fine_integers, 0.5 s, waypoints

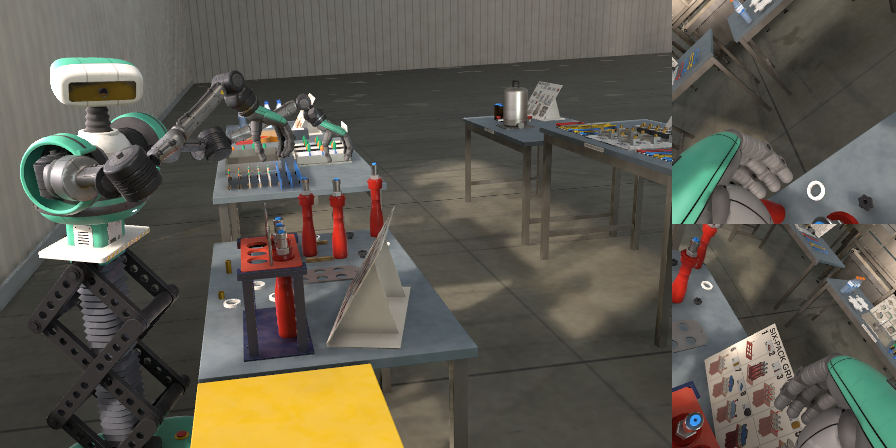R 506 -13 492, 4 3 -100, 67 74 5, 38, tips 15 20 125, 21 73 126, 4 73 126, -12 74 122, -28 76 109. L 566 595 362, 0 0 -100, -95 -30 0, 43, tips 15 -18 124, 21 -76 125, 4 -76 126, -13 -77 122, -28 -78 110. Base. Camera 977 -1678 799, -18 94 -28, 98 17 -5
50617,-1333,49220,11219,29003,637,3796,1508,2006,12471,2115,7292,12561,398,7313,12560,-1247,7380,12183,-2788,7599,10928,56650,59487,36208,25321,-18537,-6,4291,1505,-1818,12434,2110,-7611,12543,433,-7607,12576,-1259,-7650,12198,-2760,-7823,10965,0,0,0

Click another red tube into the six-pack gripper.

50624,-1316,49221,11221,29001,631,3813,1498,2017,12471,2119,7287,12563,401,7330,12565,-1243,7426,12178,-2783,7616,10928,56622,59486,34139,25318,-18547,9,4790,1513,-1548,12433,2107,-7845,12540,448,-7841,12571,-1258,-7928,12196,-2753,-8043,10956,-3,11,4
